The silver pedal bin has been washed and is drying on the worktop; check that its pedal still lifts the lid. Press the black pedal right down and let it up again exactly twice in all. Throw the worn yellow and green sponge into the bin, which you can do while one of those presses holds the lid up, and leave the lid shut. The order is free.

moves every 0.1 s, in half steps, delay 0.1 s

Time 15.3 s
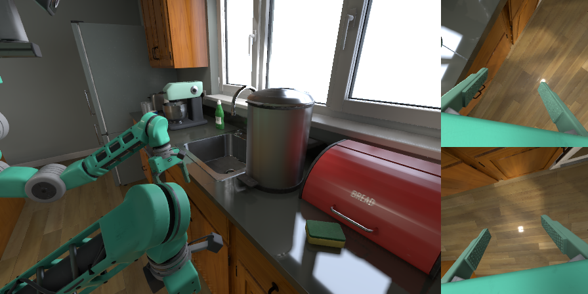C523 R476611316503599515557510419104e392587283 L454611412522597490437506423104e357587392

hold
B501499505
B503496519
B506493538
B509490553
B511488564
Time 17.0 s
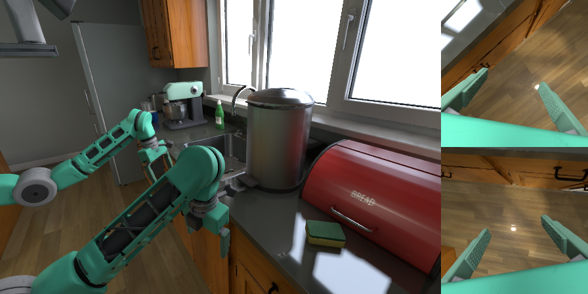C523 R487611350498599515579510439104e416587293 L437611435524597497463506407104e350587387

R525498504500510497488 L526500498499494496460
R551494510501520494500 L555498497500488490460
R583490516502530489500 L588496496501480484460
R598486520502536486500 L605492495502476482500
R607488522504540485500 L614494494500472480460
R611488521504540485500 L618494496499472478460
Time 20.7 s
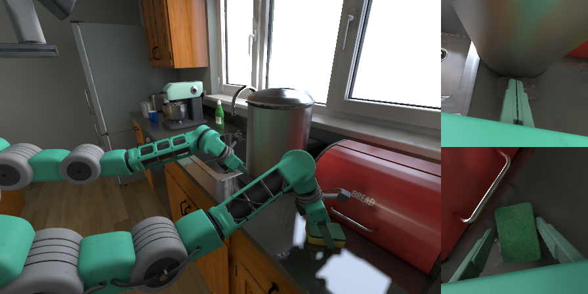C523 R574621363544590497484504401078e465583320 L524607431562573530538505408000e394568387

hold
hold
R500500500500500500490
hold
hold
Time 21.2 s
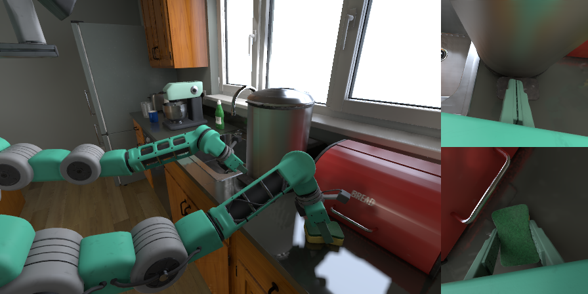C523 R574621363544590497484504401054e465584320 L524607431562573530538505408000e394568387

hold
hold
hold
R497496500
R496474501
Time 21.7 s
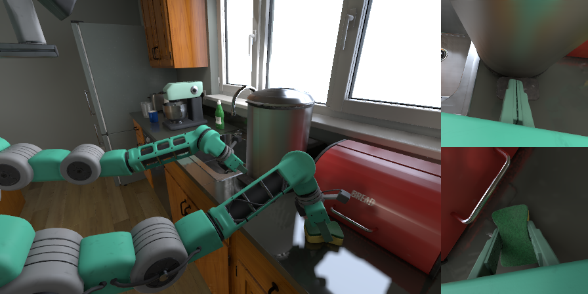C523 R574621363544590497484504401047e465584320 L524607431562573530538505408000e394568387

R495446504
R496414505
R495398506
R495406506
R494428505
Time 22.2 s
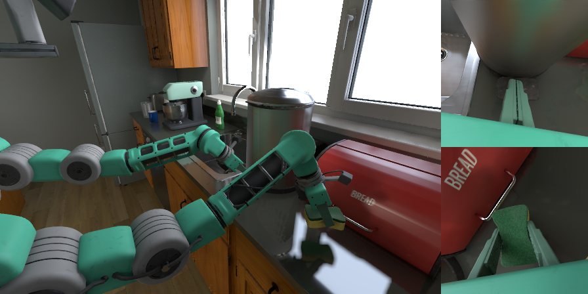C523 R573603364545589497485504401047e467578322 L524607431562573530538505408000e394568387

R497464502
R498484501
R500498500
hold
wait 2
R496474508500494500500
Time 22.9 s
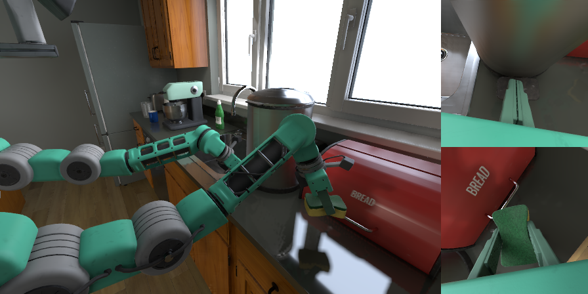C523 R572598364544590497484504401047e468575322 L524607431562573530538505408000e394568387

R490444517499488498500
R489410530499482498500
R490396537499478498500 L500502500
R493386545499474498500 L499516498
R496384550500472497500 L496532495
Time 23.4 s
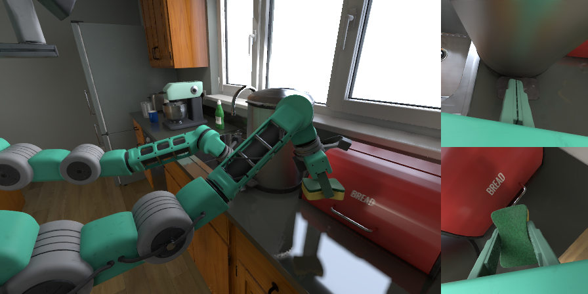C523 R571582370545589502497503400047e470566326 L524607431562573530538505408000e394569387

R500386554500470497500 L496540495
R504388554500470497500 L498536497
R505386555499468496500 L500532500
R507386554501468494500 L501534502
R505386555501466494500 L498546501
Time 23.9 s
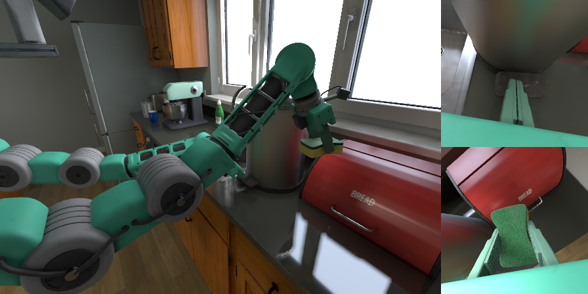C523 R571554383546588513522502402047e475546331 L524613430563572530538505408000e393571387

R506386553501464492500 L496558501
R503386552501462492500 L496564501
R500388547503464490500 L496568501
R497406537501470492500 L496560501
R496428525501476492500
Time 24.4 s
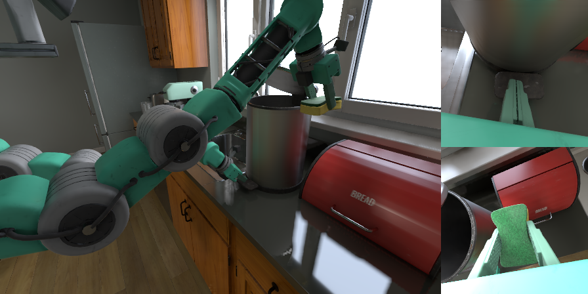C523 R572528395545585527549501413047e477524334 L524618430563571530538505408000e393573387

R497462512
hold
hold
R500500500
hold
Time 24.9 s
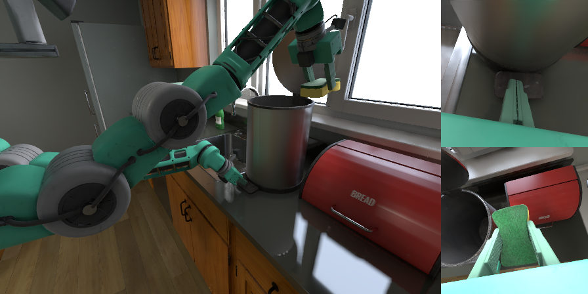C523 R571521397545584530556500417047e477520334 L524620430563572530538505408000e393573387

R495498514502498499500
R488498538508496497500
R477496571514494495500e488508521
R470496598517492493500
R463496613517492493500
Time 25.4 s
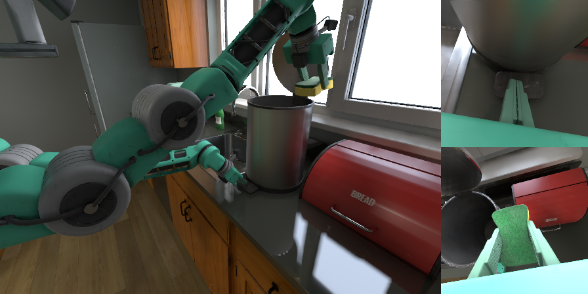C523 R568520409547580538559504419047e475521337 L524620430563572530538505408000e393573387

R461502617517492493500
R462514614515492494500
R460530608512492496500
R460552595507494500500
R460570578503494500500
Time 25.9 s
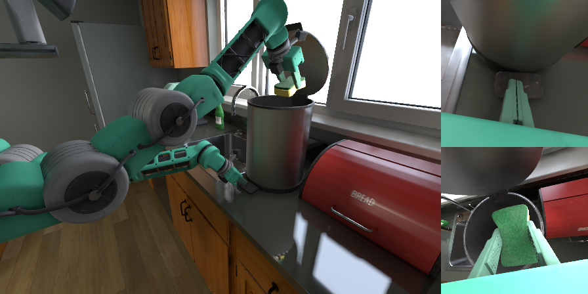C523 R559525435547574549564510424047e470524346 L524620430563572530538505408000e393573387

R467580556500496503510
R475572533
R485548516498498501535
R494524505
hold
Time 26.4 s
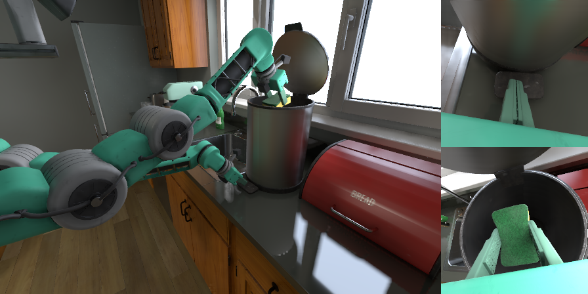C523 R553539444545575549565510425058e468533350 L524620430563571530538505408000e393573387

hold
hold
hold
hold
hold
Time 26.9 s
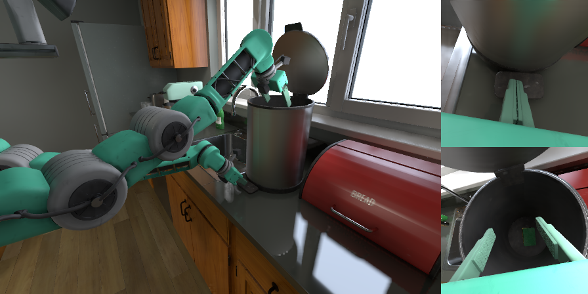C523 R554539444545575549566510425082e468533350 L524620430563572530538505408000e393573387

R501490492
R505470479497500500500
R516450457493502497500
R526442434490502497500
R536450413489502498500
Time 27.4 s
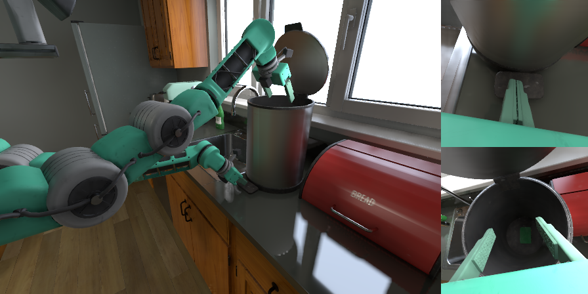C523 R556531437546576546565507424082e469528348 L524620430563572530538505408000e393573387

R539460400490504500500
R540474395491504501500
R542482391490506503500
R544486390491506504500
R545488391491508504500
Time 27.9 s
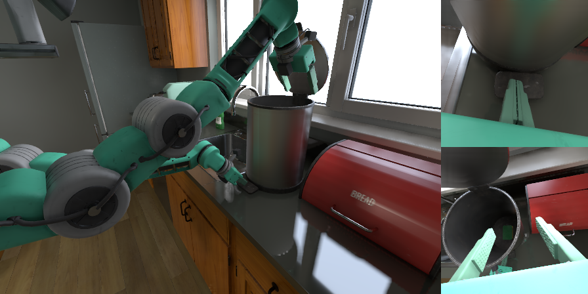C523 R566524412547579539562501422082e474526339 L524620430563572530538505408000e393573387

R543494392494508505500
R542490394494508505500
R535492405495508506500
R528490426495508506500
R516494451
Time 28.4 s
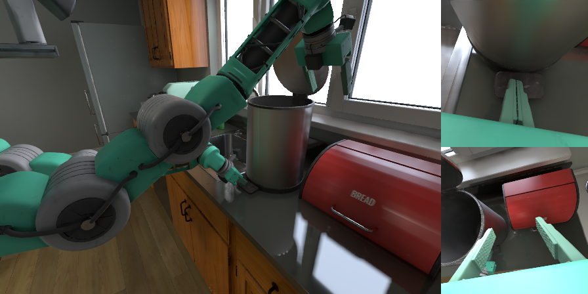C523 R575521389546583532557500418082e479524329 L524620430563572530538505408000e393573387

R508498477497502502500
hold
R500500500
hold
hold
hold
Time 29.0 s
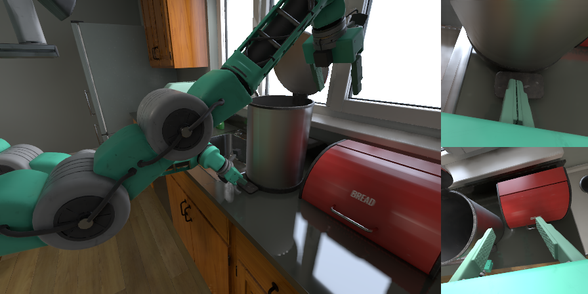C523 R576521386545584531557500418082e480522328 L524620430563572530538505408000e393573387

L494508499
L496492498
L496476498
L497460500
L500454500
L500462500
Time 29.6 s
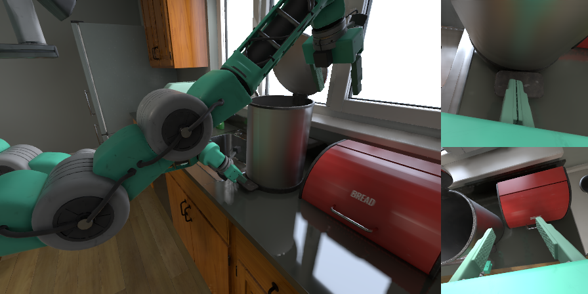C523 R576521386545584531557500418082e480522328 L524616430562572530538505408000e393572387

L500476500
L500490500
hold
hold
hold
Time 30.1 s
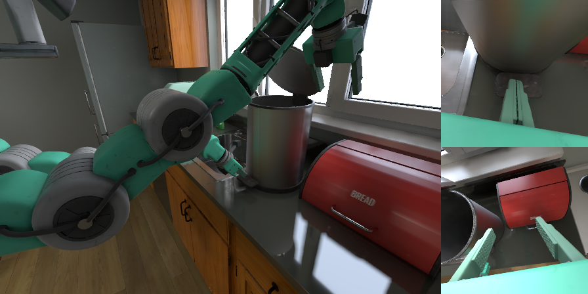C523 R576521386545584531557500418082e480522328 L524611430562573530538505408000e393571387

hold
hold
hold
hold
hold
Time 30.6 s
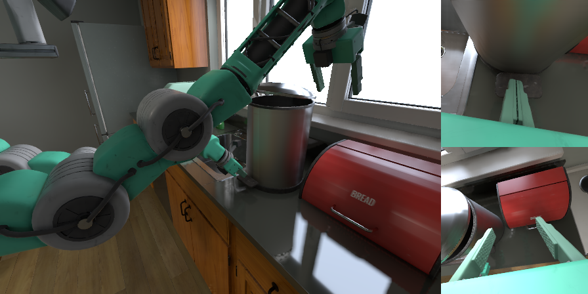C523 R576521386545584531557500418082e480522328 L524611430562573530538505408000e393571387

L500512500
L500524500
L500534500
L500532500
L498544501
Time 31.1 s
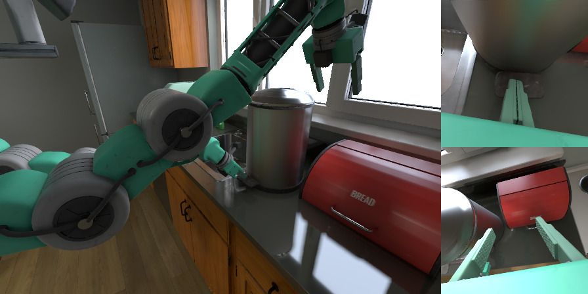C523 R576521386545584531557500418082e480522328 L524613430563572530538505408000e393571387

L497556500
L497564500
L497566500
L497558500
hold
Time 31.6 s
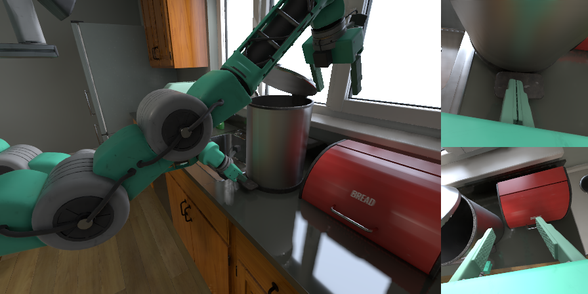C523 R576521386545584531557500418082e480522328 L524618430563571530538505408000e393573387

hold
hold
L496522498
hold
hold
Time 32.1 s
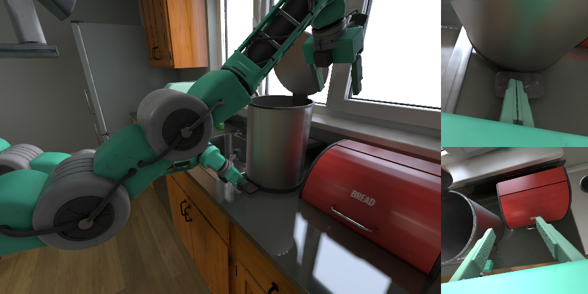C523 R576521386545584531557500418082e480522328 L524620430563572530538505408000e393573387

L496504498
L496488498
L496470498
L497456500
L497450500
L492454496500500500540
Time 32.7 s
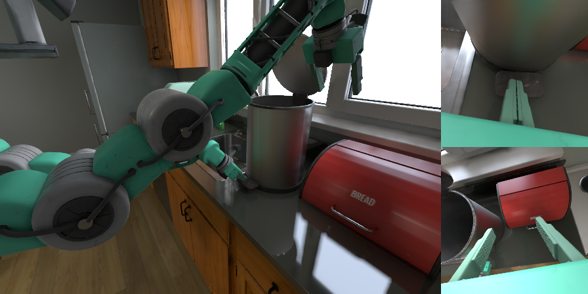C523 R576521386545584531557500418082e480522328 L523613430562572530538505408000e393572387

L471452484500500500540
L450448472500500500540
L429444463500500500540
L425444461500500500540
L435450465500500503540
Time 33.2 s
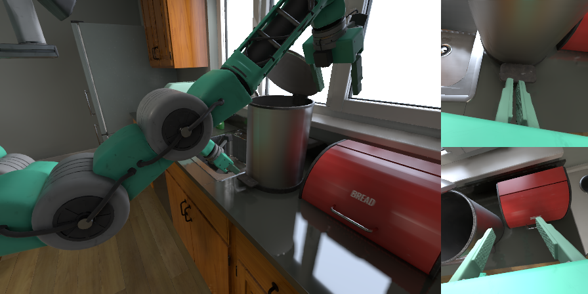C523 R576521386545584531557500418082e480522328 L511601424563572530538505408017e383581383

L450460472500500503540
L474478484498500501540
L488492494500500500535
hold
hold
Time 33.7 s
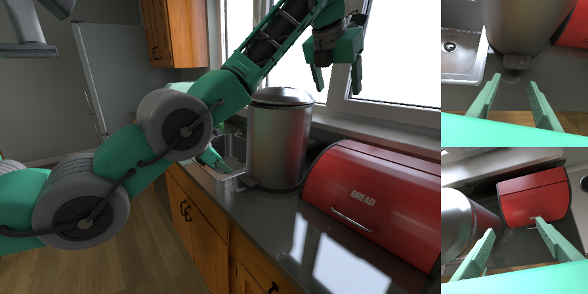C523 R576521386545584531557500418082e480522328 L505596420562572530538505408057e379584381

hold
hold
hold
hold
hold
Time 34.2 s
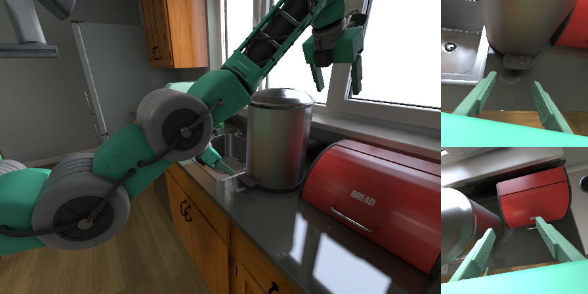C523 R576521386545584531557500418082e480522328 L505596420562572530538505408070e379584381

hold
hold
hold
hold
hold
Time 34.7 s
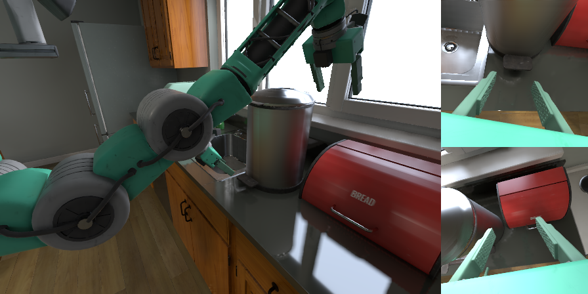C523 R576521386545584531557500418082e480522328 L505596420562572530538505408070e379584381

done
